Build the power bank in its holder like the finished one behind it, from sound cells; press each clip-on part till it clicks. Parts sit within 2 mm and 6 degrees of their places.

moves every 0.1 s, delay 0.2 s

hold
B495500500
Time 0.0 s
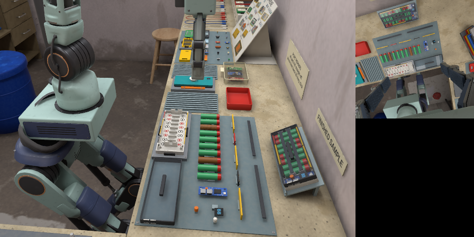C534 R515574417500600500493500400138e436501456

B486500500
B479500500
B481500500
hold
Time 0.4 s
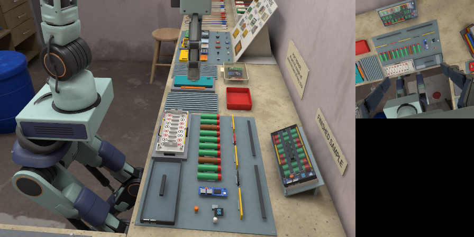C534 R510574417500600500493500400138e431501457

hold
hold
hold
hold
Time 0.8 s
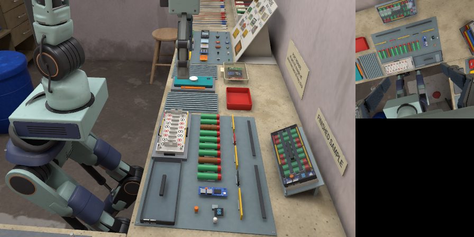C534 R508575417500600500493500400138e429501457

hold
R501501500500499500460
R502503500500498500460
R505508501500495500460
R508514502500490500460
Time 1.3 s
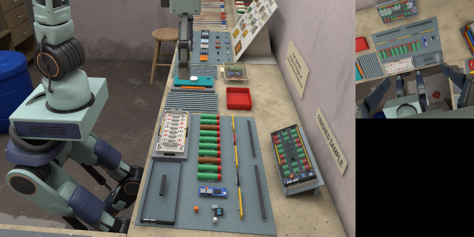C534 R508575417500600500495500400124e429501457

R514523503500484500460
R518531503500479500460
R522538503500475500460
R525542504500471500460
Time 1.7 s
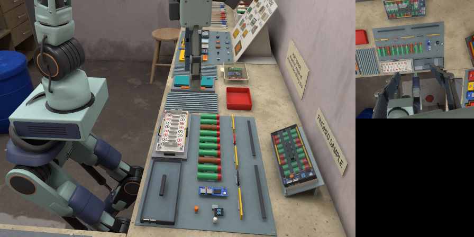C534 R515587419500600500522500402067e435502455

R527545505500469500460
R527545505500469499469
R527546505500469499500
R527546504500469499500
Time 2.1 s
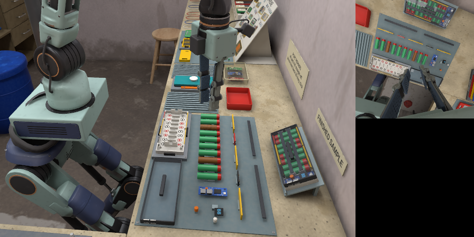C534 R525604421499600500559501419016e448506450

R527545504500469499500
R526544504499470499500
R524540504499472499500
R522537504500473499500
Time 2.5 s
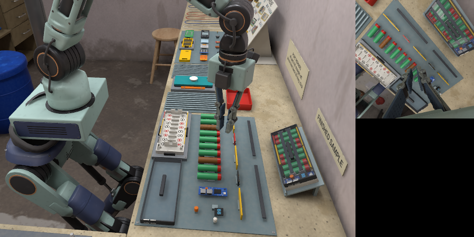C534 R537624423499600500589501455014e462514445

R518530503500479499500
R513522502500485499500
R509513502500490499500
R504507500500495499500
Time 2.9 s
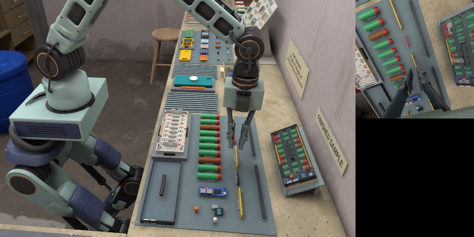C534 R545638424500600500599500487014e472522440

R502503500
hold
R500500500500500500500
hold
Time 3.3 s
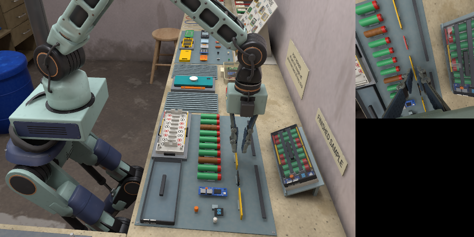C534 R546640425500600500600500491014e473523440

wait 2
R499502501
R497504501
R497507501501501500500
R498509500
R499511500
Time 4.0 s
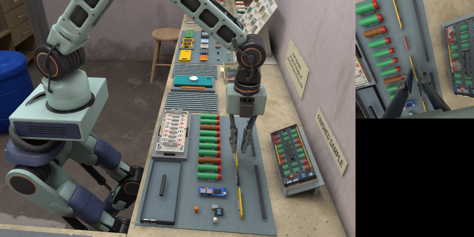C534 R545642425500600501600500491014e473523439

R499511500
R500507500
hold
hold
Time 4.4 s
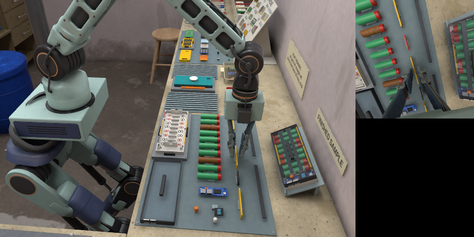C534 R545646425500600501600500490014e474525439

R500500500
hold
hold
R500500500500500500485
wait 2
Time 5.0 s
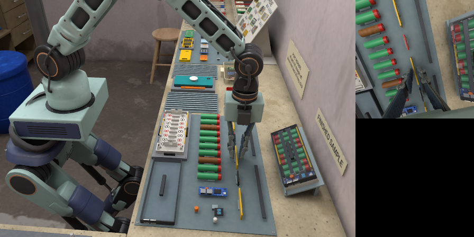C534 R545646425500600501600500490013e474525439

hold
hold
hold
R500497500
